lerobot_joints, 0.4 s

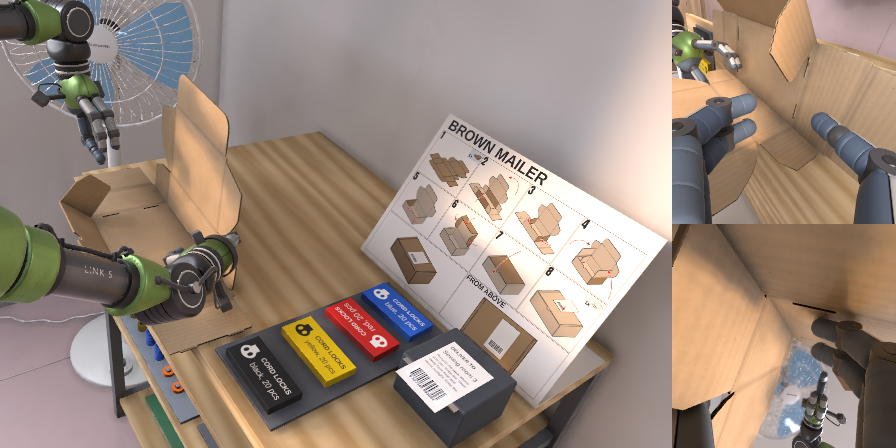R joints -5 8 44 -44 35 -93, 561 -27 814, 35 78 -51, -92 19 -34, 45, tips 0 -32 146, 12 31 146, -12 30 147. L joints 19 13 71 9 -87 -108, 516 247 882, 2 -76 -66, -1 65 -76, 45, tips 0 32 145, 12 -31 146, -12 -31 146. Torso joints 768. Base. Camera 146 -711 1433, 61 57 -56, 74 -65 15
{"right_j1.pos": -5.4, "right_j2.pos": 8.4, "right_j3.pos": 43.8, "right_j4.pos": -43.6, "right_j5.pos": 34.7, "right_j6.pos": -93.1, "right_grip.pos": 36, "right_thumb_x.pos": 0.0, "right_thumb_y.pos": -31.7, "right_thumb_z.pos": 145.7, "right_index_x.pos": 11.5, "right_index_y.pos": 30.6, "right_index_z.pos": 146.3, "right_middle_x.pos": -11.5, "right_middle_y.pos": 30.4, "right_middle_z.pos": 146.9, "left_j1.pos": 18.9, "left_j2.pos": 13.0, "left_j3.pos": 71.3, "left_j4.pos": 8.7, "left_j5.pos": -87.0, "left_j6.pos": -108.1, "left_grip.pos": 36, "left_thumb_x.pos": 0.0, "left_thumb_y.pos": 31.7, "left_thumb_z.pos": 145.4, "left_index_x.pos": 11.5, "left_index_y.pos": -30.8, "left_index_z.pos": 146.4, "left_middle_x.pos": -11.5, "left_middle_y.pos": -30.7, "left_middle_z.pos": 146.4, "t1.pos": 768.0, "forward.pos": 0.0, "left.pos": 0.0, "turn_left.pos": 0.0}

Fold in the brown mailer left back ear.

{"right_j1.pos": -5.8, "right_j2.pos": 9.1, "right_j3.pos": 41.1, "right_j4.pos": -40.7, "right_j5.pos": 36.0, "right_j6.pos": -97.2, "right_grip.pos": 39, "right_thumb_x.pos": 0.0, "right_thumb_y.pos": -29.2, "right_thumb_z.pos": 145.3, "right_index_x.pos": 11.5, "right_index_y.pos": 42.4, "right_index_z.pos": 149.4, "right_middle_x.pos": -11.5, "right_middle_y.pos": 30.6, "right_middle_z.pos": 146.8, "left_j1.pos": 23.4, "left_j2.pos": 13.7, "left_j3.pos": 62.1, "left_j4.pos": 28.2, "left_j5.pos": -62.7, "left_j6.pos": -136.0, "left_grip.pos": 36, "left_thumb_x.pos": 0.0, "left_thumb_y.pos": 31.8, "left_thumb_z.pos": 145.4, "left_index_x.pos": 11.5, "left_index_y.pos": -30.9, "left_index_z.pos": 146.5, "left_middle_x.pos": -11.5, "left_middle_y.pos": -30.8, "left_middle_z.pos": 146.4, "t1.pos": 767.1, "forward.pos": 0.0, "left.pos": 0.0, "turn_left.pos": 0.0}
